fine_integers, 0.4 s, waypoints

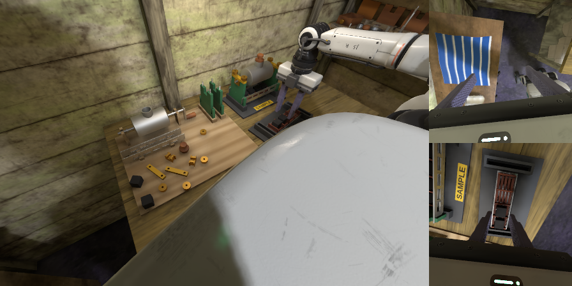R 298 -620 86, 0 1 -100, -100 8 0, 45. L 466 398 295, 0 0 -100, 0 -100 0, 128. Base. Head -46 50. Camera 123 -55 529, 45 -46 -77, -72 -70 0
29778,-62018,8614,-21250,23038,185,4488,46563,39756,29493,-31411,-12,-13,12800,0,0,0,-8020,8741

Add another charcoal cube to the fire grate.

35033,-46361,9474,-23620,20650,172,4488,46574,39759,29472,-31412,-11,-10,12800,3,-3,1,-8017,8740
